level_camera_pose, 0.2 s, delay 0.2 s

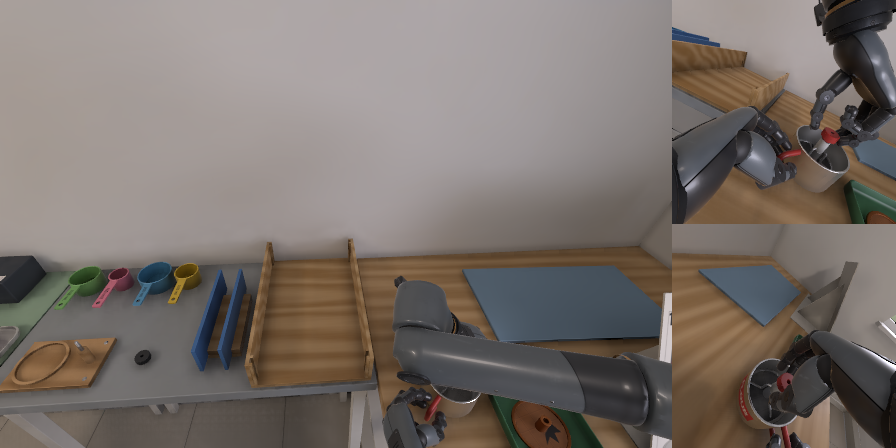R 225 561 325, 0 100 1, 99 0 11, 33, tips 17 22 124, 26 71 125, 6 72 124, -13 41 66. L 174 607 261, 71 50 50, 58 -1 -81, 18, tips 17 -29 123, 25 -64 125, 6 -64 124, -13 -40 67. Base. Camera 651, 0 59 81, 100 0 0
R556640331500600501599500511033t500500500i500500500m500500500r500500500 L543652315571550550558499419018t500500500i500500500m500500500r500500500 B500500500

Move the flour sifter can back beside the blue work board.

R557640330500600501599500512034r500500501 L544652315571550550558499419018
